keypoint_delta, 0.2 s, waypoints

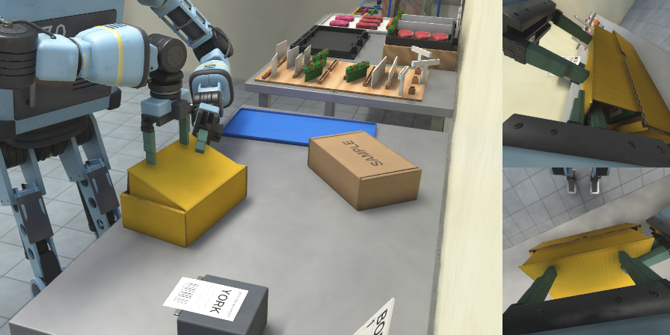R -168 516 1146, 0 100 0, 48 0 88, 110. L -107 547 1198, -4 18 -98, -27 94 18, 8. Base. Camera 659, 1 44 90, 100 -2 0

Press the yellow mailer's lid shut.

R500501501499500498499501498 L500498500496512502504485498 B500500500
